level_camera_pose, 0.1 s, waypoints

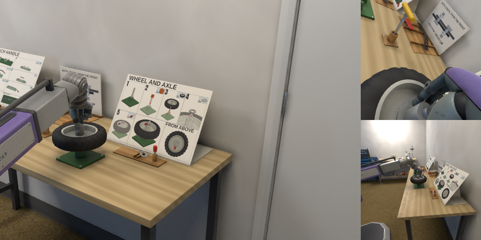R -359 546 1355, 3 100 1, -14 0 99, 25, tips 14 25 121, 24 62 122, 6 67 123, -7 29 64, -17 31 57. Base. Camera 1473, 1 34 94, 100 -4 0
R410637589503600501486500599025t500500500i500500500m500500500r500500500l500500500 B500500500

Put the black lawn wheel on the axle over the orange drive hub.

R410637589503600500489500599010t502526490i498491497m499486494r500500499l501500501
